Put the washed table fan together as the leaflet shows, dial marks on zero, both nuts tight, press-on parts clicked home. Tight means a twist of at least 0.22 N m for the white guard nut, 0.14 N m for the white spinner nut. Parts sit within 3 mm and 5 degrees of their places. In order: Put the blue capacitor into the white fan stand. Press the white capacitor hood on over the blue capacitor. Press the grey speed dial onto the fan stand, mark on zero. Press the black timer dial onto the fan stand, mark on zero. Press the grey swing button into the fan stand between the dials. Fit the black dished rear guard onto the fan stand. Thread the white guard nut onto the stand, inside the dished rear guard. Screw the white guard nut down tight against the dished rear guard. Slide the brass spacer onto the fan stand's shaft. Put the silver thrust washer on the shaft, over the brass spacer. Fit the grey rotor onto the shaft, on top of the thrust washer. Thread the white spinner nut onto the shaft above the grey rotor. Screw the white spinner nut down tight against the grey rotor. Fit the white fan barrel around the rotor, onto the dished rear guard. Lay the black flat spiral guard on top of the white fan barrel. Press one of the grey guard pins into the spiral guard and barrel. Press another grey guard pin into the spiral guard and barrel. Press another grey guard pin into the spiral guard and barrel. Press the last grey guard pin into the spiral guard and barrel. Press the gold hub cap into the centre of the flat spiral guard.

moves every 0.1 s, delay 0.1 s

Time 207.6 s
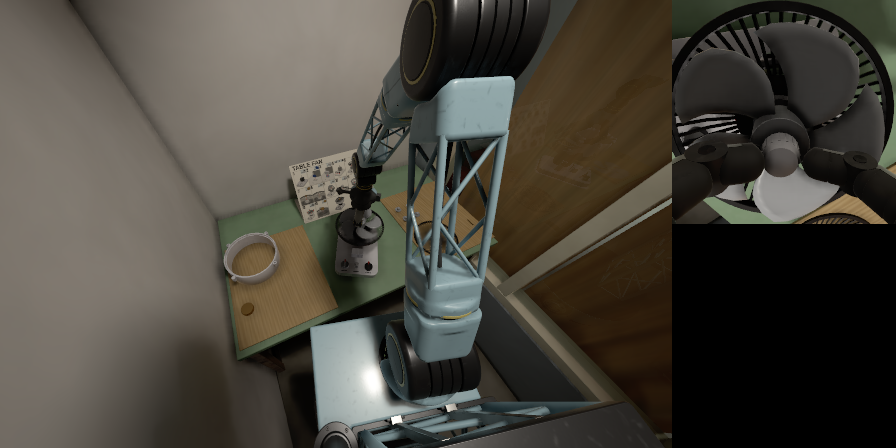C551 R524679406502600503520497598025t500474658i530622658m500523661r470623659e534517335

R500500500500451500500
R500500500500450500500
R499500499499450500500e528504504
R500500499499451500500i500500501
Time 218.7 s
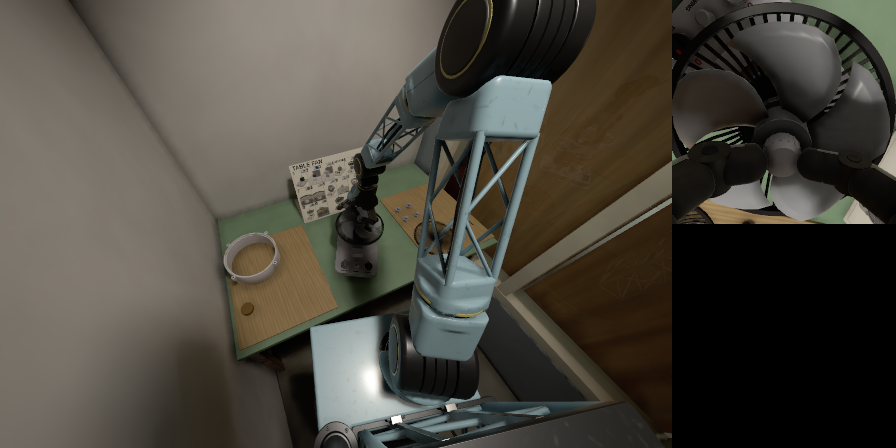C551 R524679406499600503444497583019t500477658i530603674m500519660r470600675e546518337

R501501501500549500500
R501501501500549500500
R501501501500550500500
R501501501500550499500
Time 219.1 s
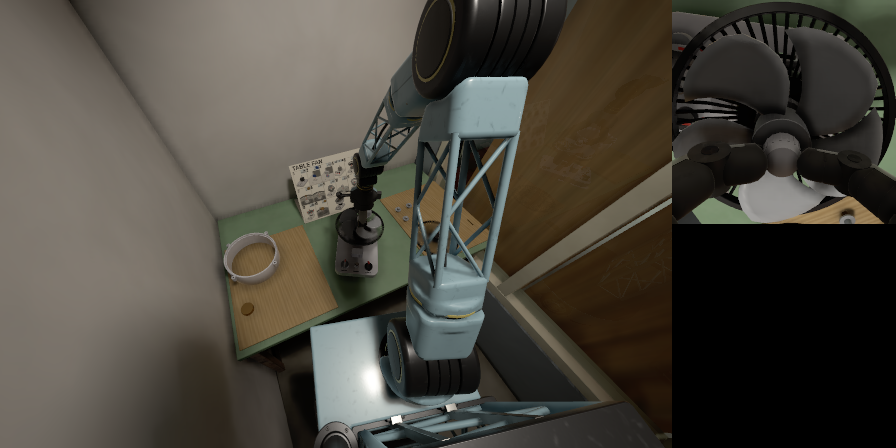C551 R524680406500600503512497599019t500477658i530603674m500519660r470600675e538517336

R501501501500550499500
R501501500501551499500
R502501500501552500500
R502501500500552500500
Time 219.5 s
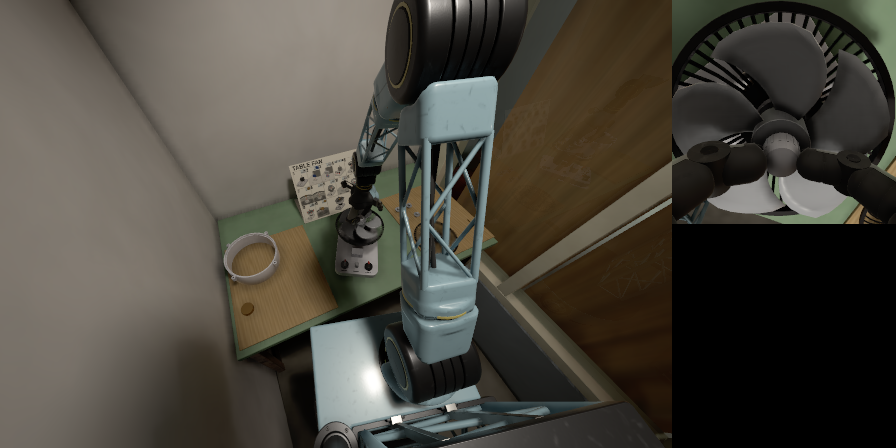C551 R525679406503600502575497566019t500476658i530603674m500519660r470600675e528518335

R502501500500552500500
R501501500500553499500
R501501499500553499500
R501501499500552499500
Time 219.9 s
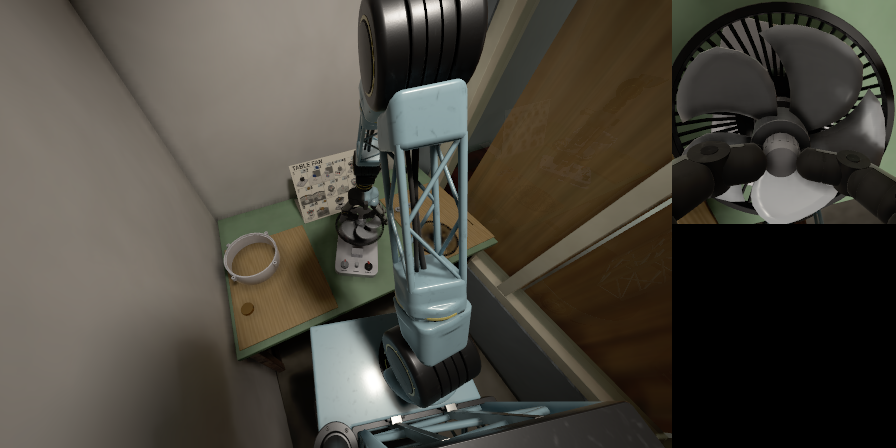C551 R525679406503600500600497497019t500476658i530603674m500518660r470600675e519519334

R501501499500552500500e481505499
R501501499500551500500
R501501500500537500500
R500501500500517499500
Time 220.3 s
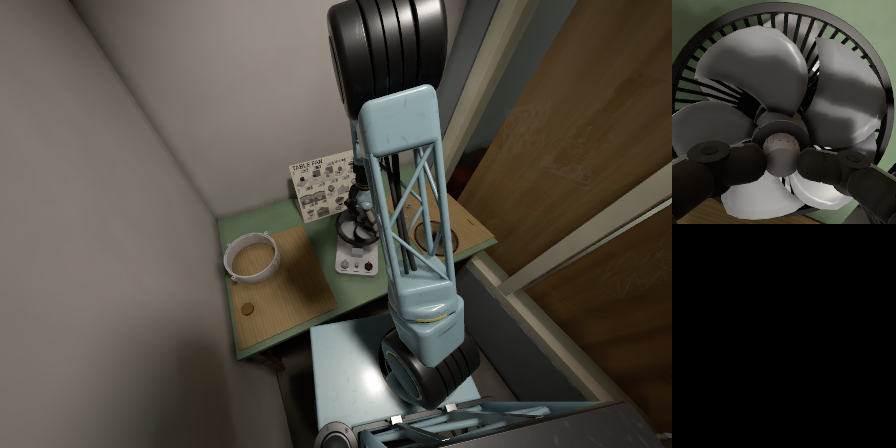C551 R525679405502600498571497430019t500476658i530603674m500518660r470600675e511521333

hold
hold
Rm500489495
Rt500504498i500502499m500495498
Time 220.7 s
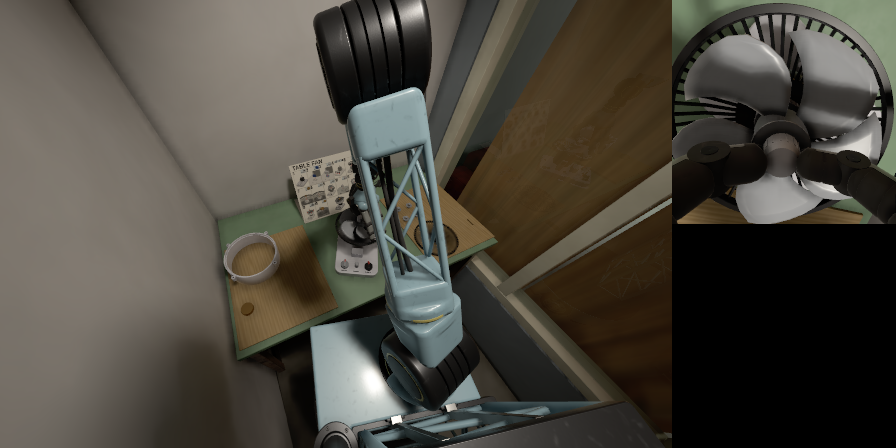C551 R525679405503600498560497420019t500476658i530603674m500519660r470600675e508522333

Rt500499500i500501500m500499500
R501500500m500501500
hold
Rt500499500i500499500m500501500
Rt500498500i500503498m500503500r500505497
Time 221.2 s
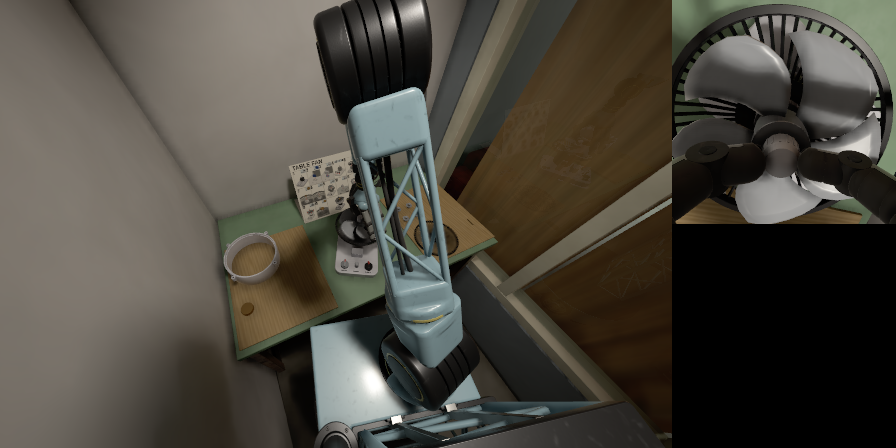C551 R525679405503600498560497420021t500475658i530603673m500520660r470600675e508522333

Ri500502499m500503500
Rt500498500i500501500m500503500r500504498
R500501500500485500500i500500501m500501500
R500500500500465500500i500503498r500502499
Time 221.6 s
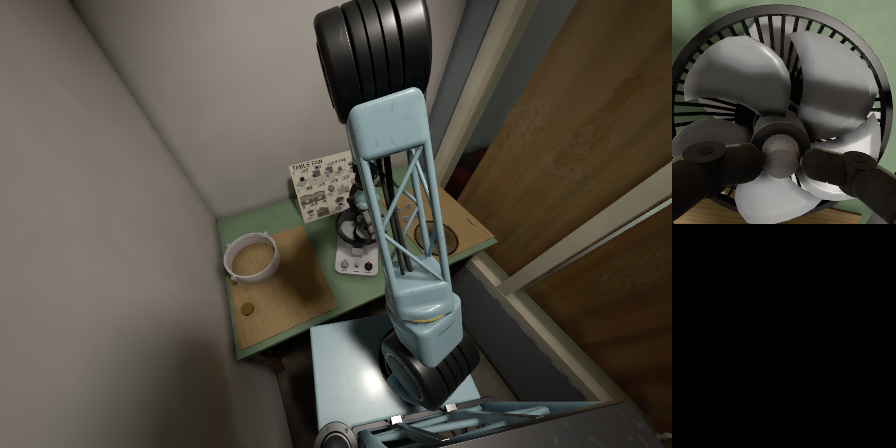C551 R525679405503600498561497421026t500473657i530605672m500523660r470605672e508522333

R500500501499451500500t500501500i500511492r500510493
R500499501499448500500i500513491r500511492
R500500501500448500500i500512491r500511492
R500500500500448501500r500508494
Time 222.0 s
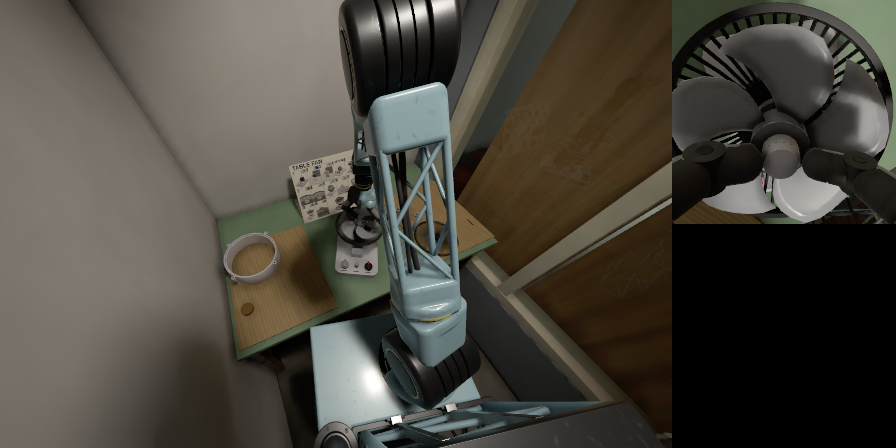C551 R525680405504600499597496477026t500474657i530615666m500523660r470613666e515520334

R500500500500447501500i500505496r500506495
R500499501500448500500
R500499500500448500500t500501500
R500500500499448500500t500501501
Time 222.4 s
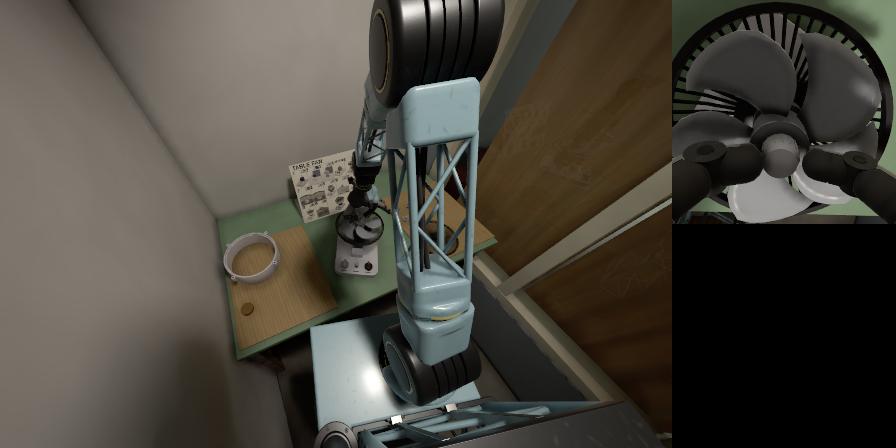C551 R525679406504600502587496550026t500474657i530621660m500523660r470620661e524518334

R500501500499449500500
R499500500499450500500
R499500499500450501500t500501500e527499503
R500500500500450501500
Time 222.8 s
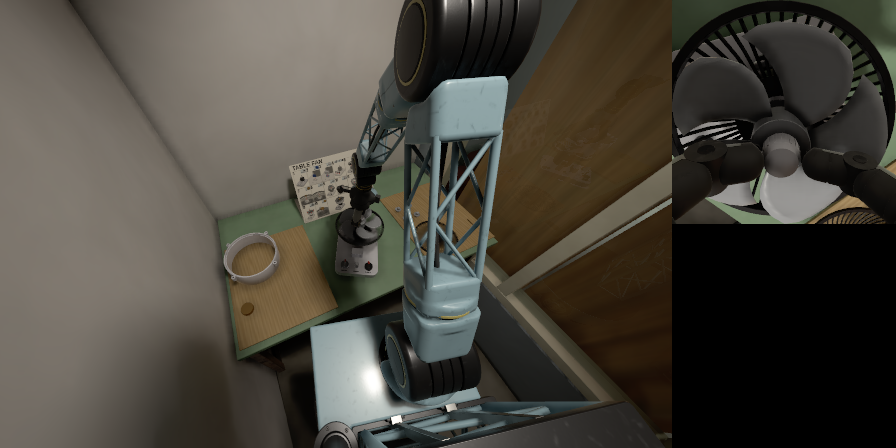C551 R524680406502600503530497595025t500474658i530621660m500523660r470620660e532518335

R501500500500451500500
R500499500499451500500
R499500500499450500500
R500500500499450501500
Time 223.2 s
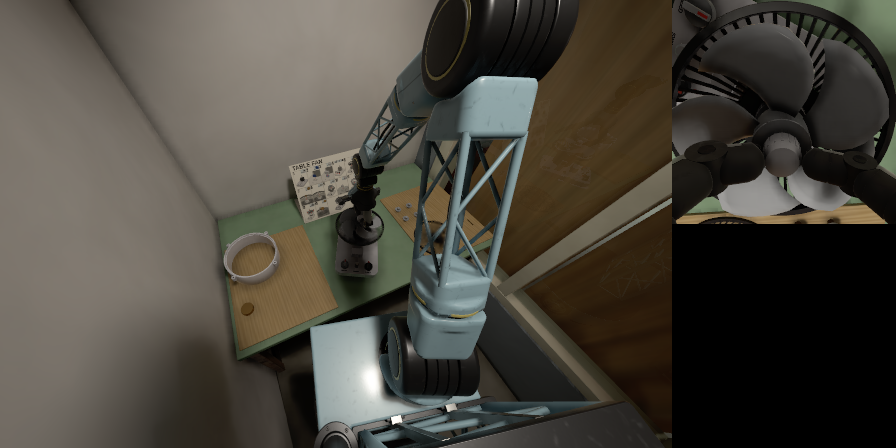C551 R524679406500600503460497592025t500474658i530621660m500523660r470620660e543518337

R500500499500450501500
R500500499500450500500
R500500499500449500500
R500500500499448500500i500501499r500501500
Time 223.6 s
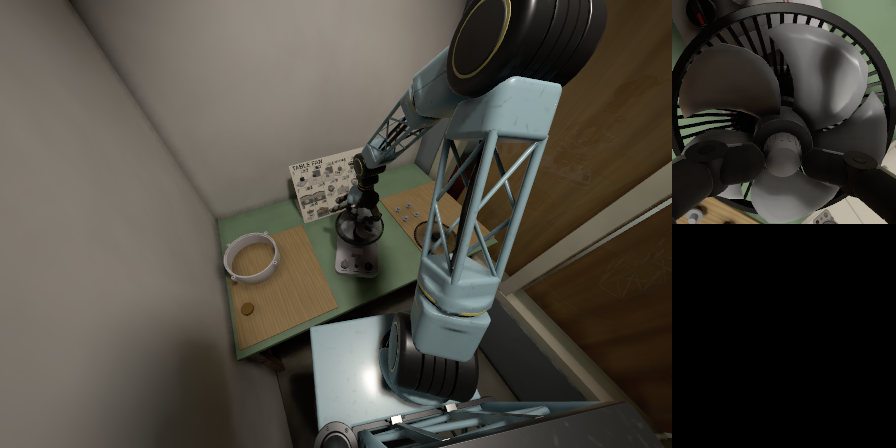C551 R524680405498600502409498542025t500474658i530621660m500523660r470620660e552519338

R501500500499448500500r500501499e530509507
R501501500499448500500
R501501499500448500500
R500500499500448501500i500503497r500502499
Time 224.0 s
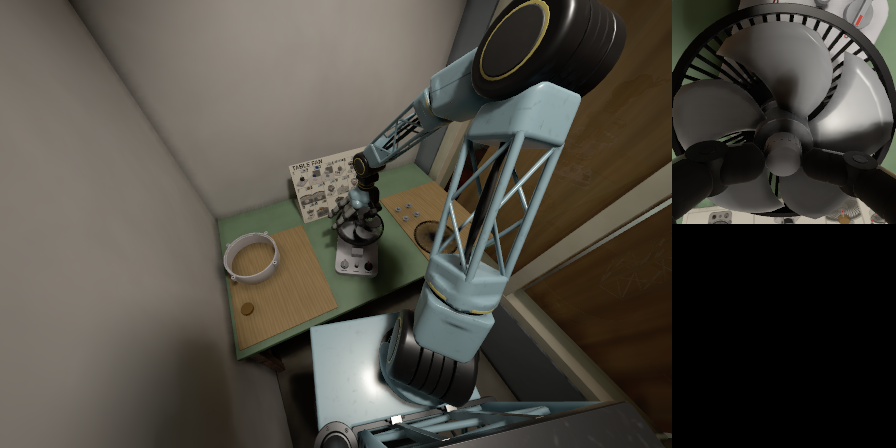C551 R524680405498600499405498468025t500475658i530620661m500523660r470621660e563522341

R500500499500448501500i500504496r500503498
R501500500499448500500i500505496
R500500501500456500500m500497500r500501499
R500500500500475500500m500495500
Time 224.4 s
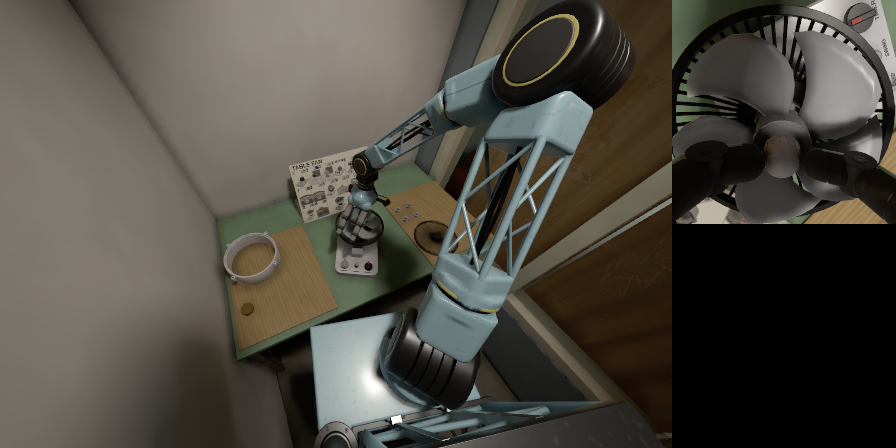C551 R524679405499600497452497412025t500475658i530621660m500523660r470624658e574527343

R500501499500492500500
Rm500499500
Rt500504498i500499501m500495497r500499501
Rt500508496i500495504m500489494r500494505
Rt500512494i500493506m500482490r500493506
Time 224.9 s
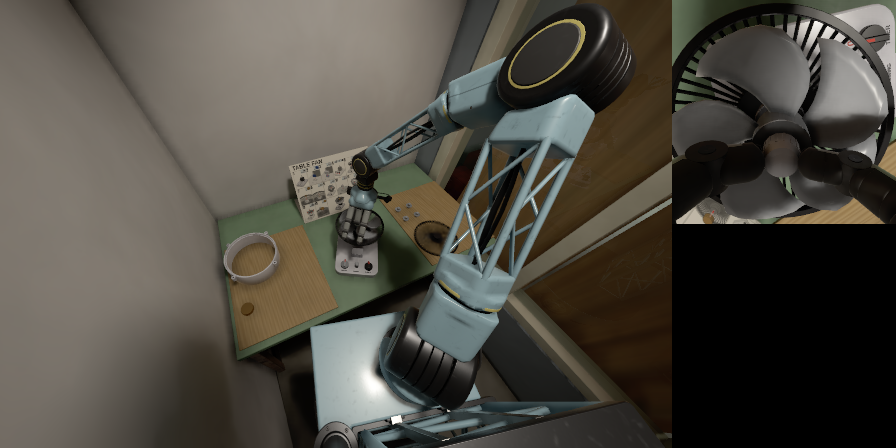C551 R524680405499600497464497407021t500475658i530624657m500520660r470624657e577528344

Ri500493506r500492506
R500500500500508500500t500512494i500492506r500492506
R500500500500527500500i500492506m500481490r500492506
R499500500500544500500i500492506r500492505
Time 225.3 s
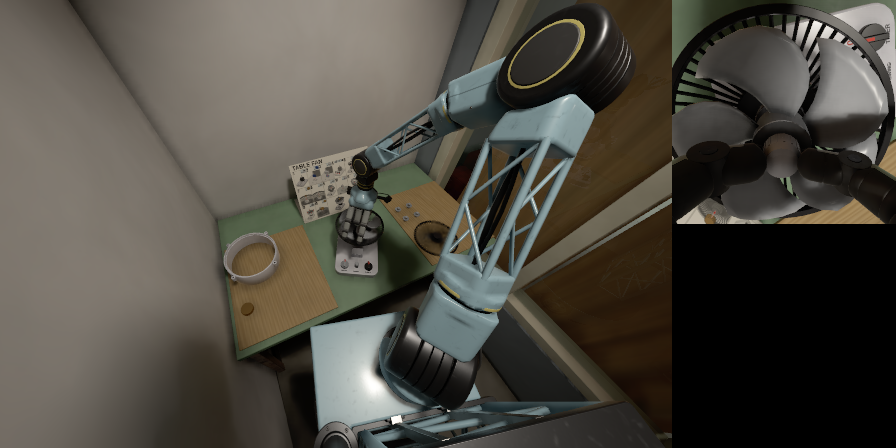C551 R524680405499600497461497408020t500476658i530617664m500519659r470615664e576528344

R499500500500552500500i500492505r500492505
R499500501500553500500i500493504r500492505
R500500501500552500500t500512494i500497502r500492505
R500501501500552500500i500495503r500492505
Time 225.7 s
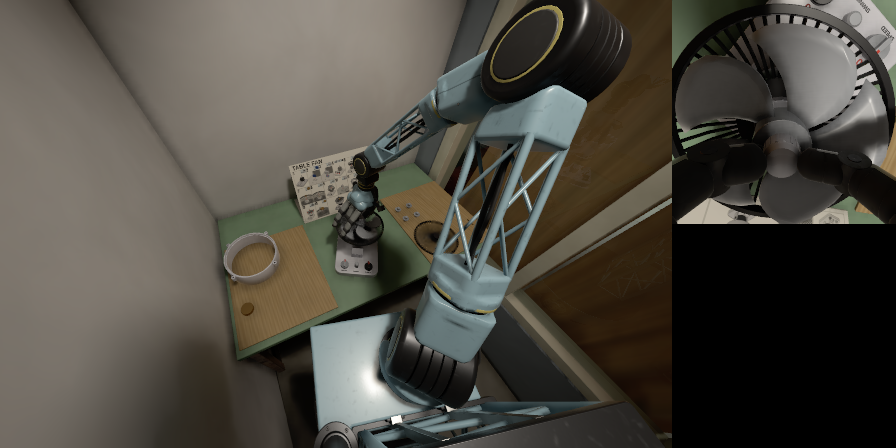C551 R524680405498600498411497454020t500476658i530606671m500519660r470606671e566523342

R500501501500552500500
R500501501500552500500i500497502
R500501501500552500500i500498501r500499500
R500501501500552500500
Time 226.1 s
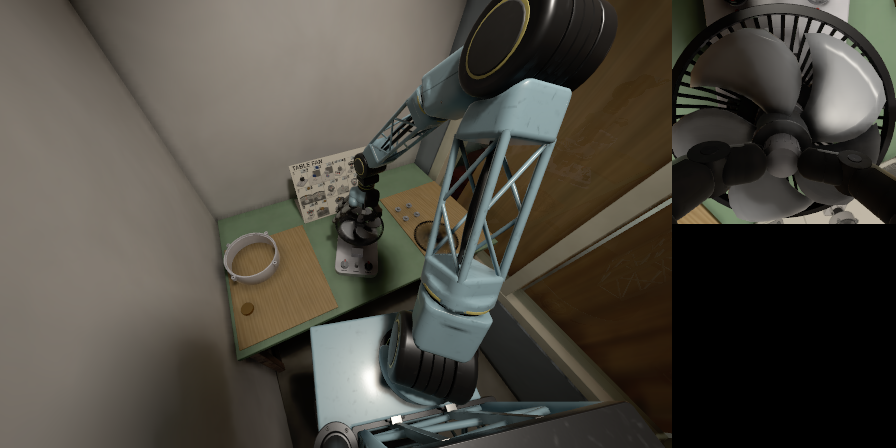C551 R524680405497600500404497526020t500476658i530602673m500519660r470599675e556520339

R500501501500553499500i500500499
R501501501500552499500i500499500r500498501
R501501501501551500500
R501501501501550500500i500495502r500497501
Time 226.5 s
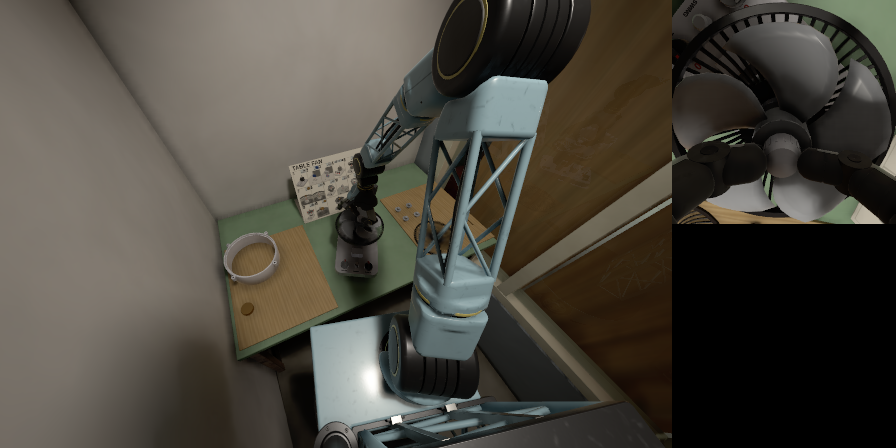C551 R524680406499600502448498585020t500476658i530601673m500519660r470598675e545518337

R501501501500550500500e480499498
R501501501500550500500
R502501501500551500500i500497501r500499500
R502501500500551499500
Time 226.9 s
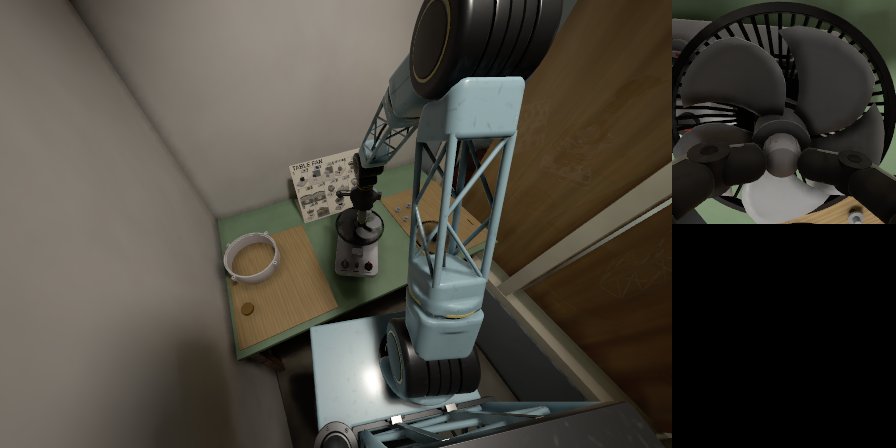C551 R524680406500600503518497598020t500476658i530597675m500519660r470595676e537518336

R502502500500552499500
R502502500501552499500
R502502500501552500500
R502502500500552500500
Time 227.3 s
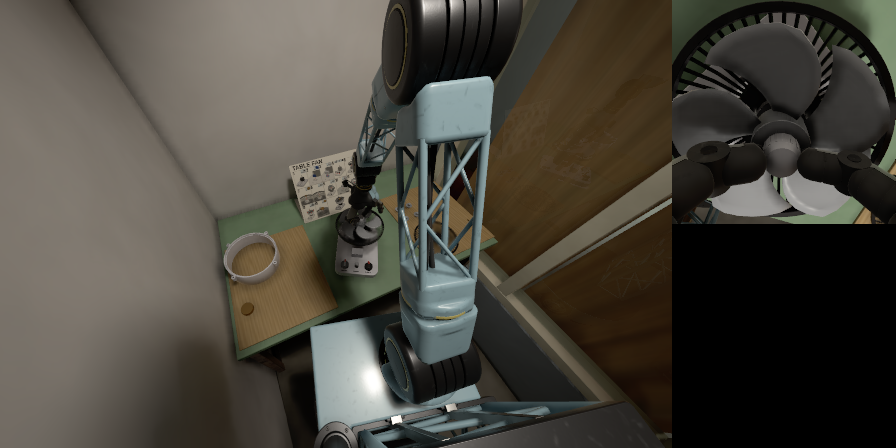C551 R525680406503600502580497560020t500476658i530595676m500519660r470594676e527518335

R501502499500553500500
R501502499500553499500
R501502498500552499500
R501502498500552499500
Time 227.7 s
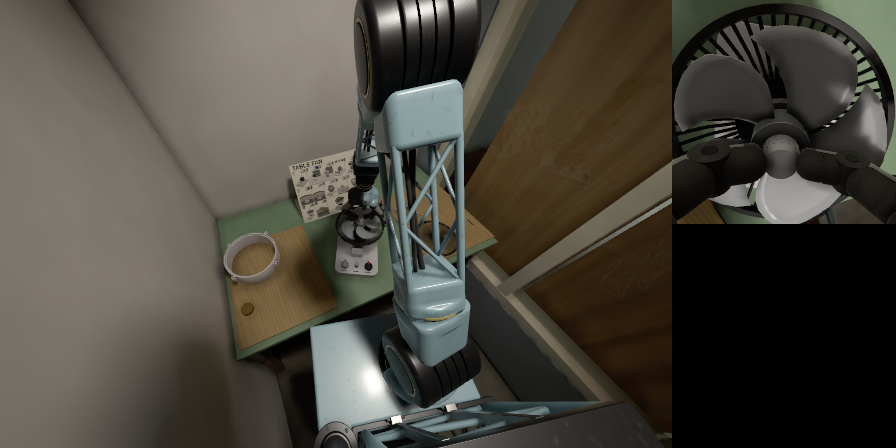C551 R525680406503600500599497489018t500476658i530595676m500518659r470594676e518519334

R501502499500553500500e480506500
R500502499500549500500
R500503499500530500500
hold
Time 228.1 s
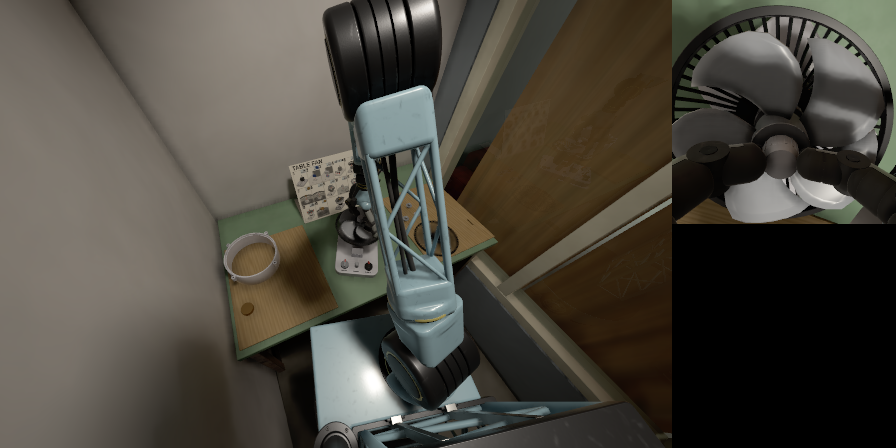C551 R525679405502600498567497426019t500476658i530595676m500518659r470594676e509521334

R499502499499501500500
hold
hold
R499502499500515500500
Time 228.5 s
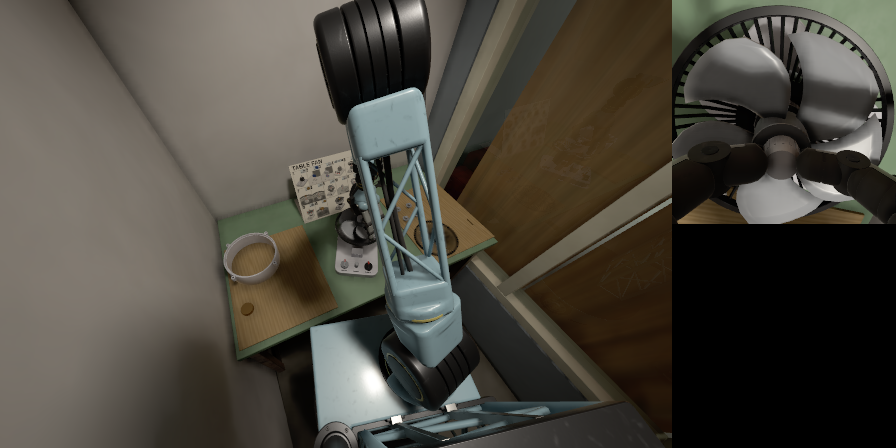C551 R525680405502600498559497419019t500477658i530595676m500518659r470594676e508522334

R499502498500532500500
R498502498500541500500
R498502498499539500500
R499502499499525500500
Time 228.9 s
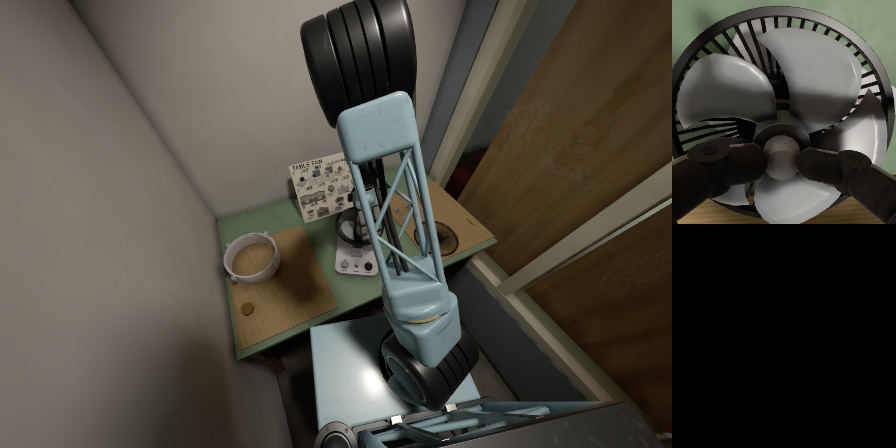C551 R525680405501600498526498404020t500476658i530595676m500519660r470594676e504523333

hold
hold
R500502500500500500500
R500502500500503500500
